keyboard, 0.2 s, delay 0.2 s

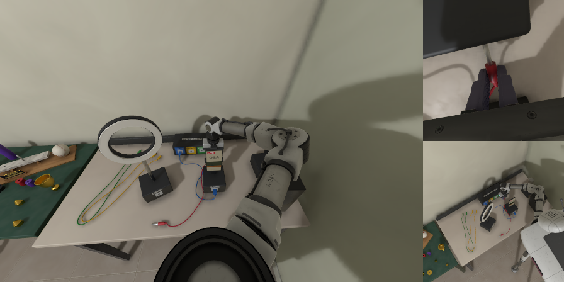R 10 639 530, 0 100 -4, 100 0 5, 13. Base. Camera 682, 0 70 72, 100 0 0

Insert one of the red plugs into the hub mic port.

> w4 x13
